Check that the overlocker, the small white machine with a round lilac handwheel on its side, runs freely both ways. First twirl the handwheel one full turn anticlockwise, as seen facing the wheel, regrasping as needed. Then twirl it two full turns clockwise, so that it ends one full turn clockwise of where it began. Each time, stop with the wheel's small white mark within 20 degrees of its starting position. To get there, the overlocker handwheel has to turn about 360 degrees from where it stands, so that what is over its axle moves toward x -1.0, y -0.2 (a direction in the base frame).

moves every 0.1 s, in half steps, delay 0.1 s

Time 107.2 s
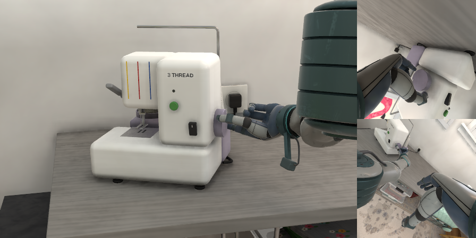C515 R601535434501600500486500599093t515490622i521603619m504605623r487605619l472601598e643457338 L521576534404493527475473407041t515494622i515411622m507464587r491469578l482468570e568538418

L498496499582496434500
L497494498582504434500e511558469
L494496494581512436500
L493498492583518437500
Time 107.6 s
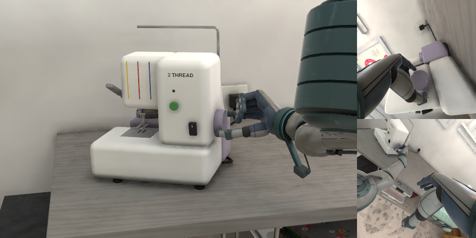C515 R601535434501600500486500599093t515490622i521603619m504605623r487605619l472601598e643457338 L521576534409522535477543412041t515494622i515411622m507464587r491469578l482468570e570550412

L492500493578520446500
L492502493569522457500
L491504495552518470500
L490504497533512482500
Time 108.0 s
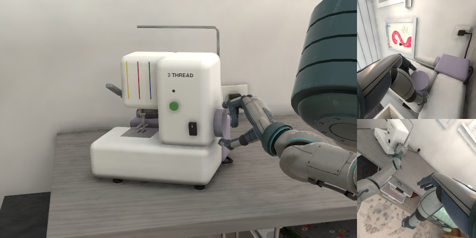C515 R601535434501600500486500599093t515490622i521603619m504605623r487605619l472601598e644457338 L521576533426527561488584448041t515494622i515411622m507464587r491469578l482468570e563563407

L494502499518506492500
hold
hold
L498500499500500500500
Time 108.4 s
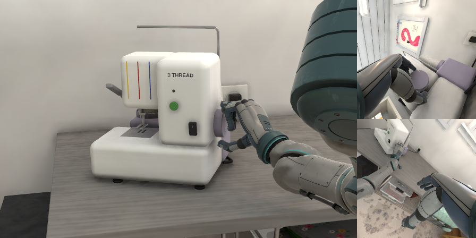C515 R601535434501600500486500599093t515490622i521603619m504605623r487605619l472601598e643457338 L520576533429525565490589455041t515494622i515411622m507464587r491469578l482468570e561565407

hold
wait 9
Lt500498500i500510501
Lt500493500i500509501
L500500500497500501500t500491500i501517500m500501498r500500498l501500499
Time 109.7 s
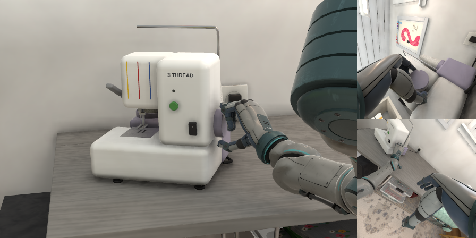C515 R601535434501600500486500599093t515490622i521603619m504605623r487605619l472601598e643457338 L520576533429525565490589455037t515491622i515416623m507464587r491469578l482468570e561565406

Lt501478497i502529497m500502496r500501496l501501497
L502502501491496504500t502467492i504542491m500502496r500501496l502501496
L502504501480492511500t502465490i505544489m500502496r500501496l502501496
L502502504465486521500t503464489i508545488m500502496r500501496l502500496
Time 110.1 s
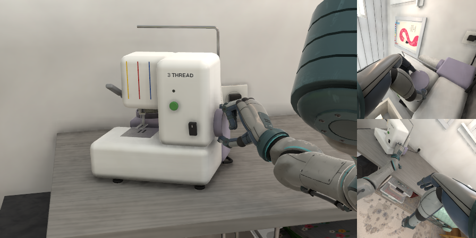C515 R601535434501600500486500599093t515490622i521603619m504605623r487605619l472601598e643457338 L520576533424527559486583445028t516486622i515419623m507466582r492470574l483469565e563563407

L504504505447482532500t502466490i507542490m500502496r500501496l501501496
L505504507430478545500t501470492i505538492m500501496r500501496l501501496
L505506507421478556500t499475494i505534494m500501496r500501496l501500496
L505508507418484561500t498480495i505529496m500501496r500501496
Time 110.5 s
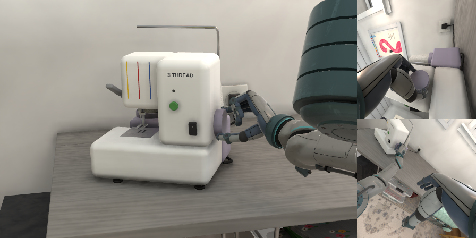C515 R601535434501600500486500599093t515490622i521603619m504605623r487605619l472601598e643457338 L520576534409522535478545414028t516486622i514419623m507468577r492471570l484470560e569550412

L504510505417490563500t499484496i504526497m500501496r500501496l500500498
L502508501418498566500t500486497i504523498m500500496r500500496l500500498
L501508498418506566500t501488498i502522498r500500496
L499508497418514566500i502521498m500500497l500499499
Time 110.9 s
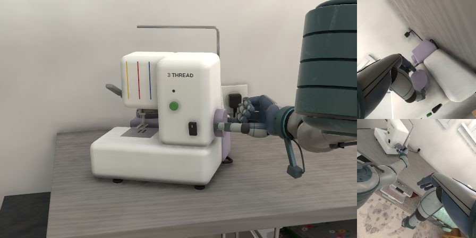C515 R601535434501600500486500599093t515490622i521603619m504605623r487605619l472601598e643457338 L520577534404493527476476406028t514487622i515419623m507468572r492472566l483470557e567539418

L499504495417520563500t501486498i502523498m500499498r500500497
L498500492418526559500t501484497i502521498m500499498
L493498492415532555500t501485497i502520498
L492494491414536549500
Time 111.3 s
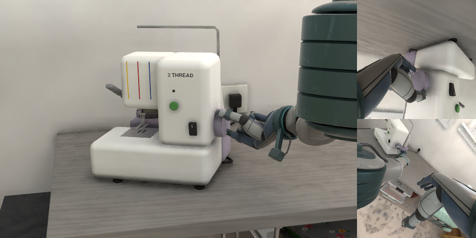C515 R601535434501600500486500599093t515490622i521603619m504605623r487605619l472601598e643457338 L520577534419477554486418444029t515488622i515420623m507467570r492472564l483469556e570528420

L491490492412538544500t501483497i502522498
L491488492413540535500
L491484495415538527500t500485498i502522498
L494482499423536518500t501481497i503525497
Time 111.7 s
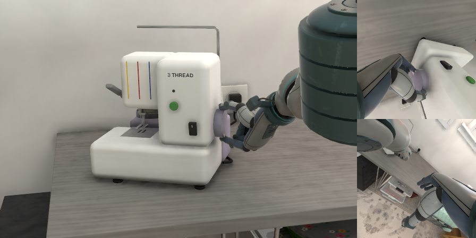C515 R601535434501600500486500599093t515490622i521603619m504605623r487605619l472601598e644457338 L520577533442503581505400507029t515487622i515419623m507467570r492472564l483469556e555505426

L495482501430532513500t501477495i503529495
L496482502448522507500i503530495
L496486502467514504500t501478495
L497488501485506503500t501482496i503528496
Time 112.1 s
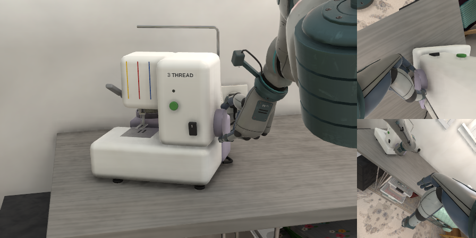C515 R600535434501600500486500599093t515490622i521603619m504605623r487605619l472601598e644457338 L520577533456534583515411544028t515486622i515418623m507467570r492472564l483469556e540505428

L497490501t501484497i503526497
L497492501500500500500t501486498i503525498
Lt501487498
hold
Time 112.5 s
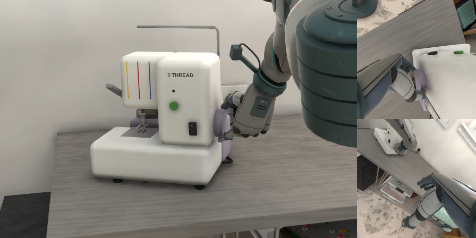C515 R601535434501600500486500599093t515490622i521603619m504605623r487605619l472601598e643457338 L520577533457536583515413546028t515485622i515417623m507467570r492472564l483469556e539505429

Li502524498
Lt500495499i500510500
L499494502503498502500t500501500i500499500r500500499
L500496500509496501500t500503500i500497500r500500499
L501500498519494499500t500506500i501497500r499500500
L504506498536486498500t500507500i501498500m500499507r500500503l500499504
